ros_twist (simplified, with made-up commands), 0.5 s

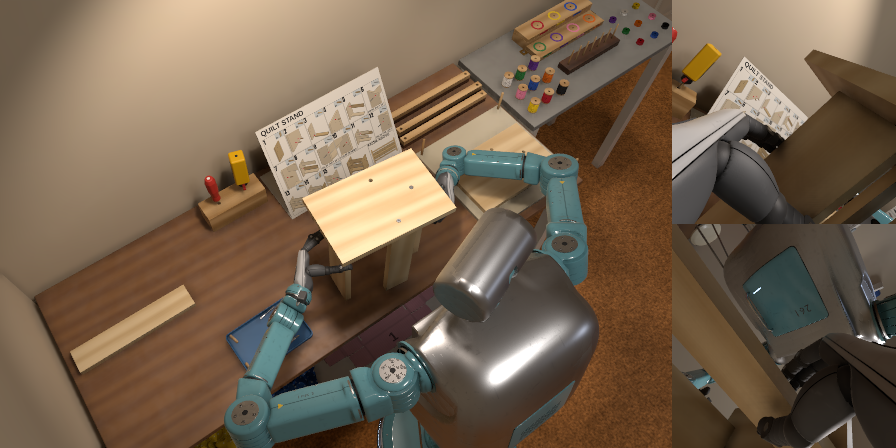R 422 -111 1049, 11 95 28, -99 11 0, 37, tips 15 21 124, 21 73 125, 4 73 125. L 450 129 1053, -11 -99 0, -99 11 0, 96, tips 15 12 123, 21 -102 126, 4 -106 125. Base. Camera -157 521 2397, 43 -28 -86, -57 -82 -2

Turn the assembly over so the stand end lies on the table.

right_twist: {linear: {x: 0.000, y: 0.002, z: 0.001}, angular: {x: 0.00, y: 0.00, z: 0.00}}
right_gripper: {position: 0.038}
right_thumb: {thumb_x: 0.000, thumb_y: 0.000, thumb_z: 0.000}
right_index: {index_x: 0.000, index_y: 0.000, index_z: 0.000}
right_middle: {middle_x: 0.000, middle_y: 0.000, middle_z: 0.000}
left_twist: {linear: {x: 0.001, y: -0.002, z: -0.001}, angular: {x: 0.00, y: 0.00, z: 0.00}}
left_gripper: {position: 0.096}
left_thumb: {thumb_x: 0.000, thumb_y: 0.000, thumb_z: 0.000}
left_index: {index_x: 0.000, index_y: -0.003, index_z: -0.001}
left_middle: {middle_x: 0.000, middle_y: 0.000, middle_z: 0.000}
cmd_vel: {linear: {x: 0.000, y: 0.000}, angular: {z: 0.000}}
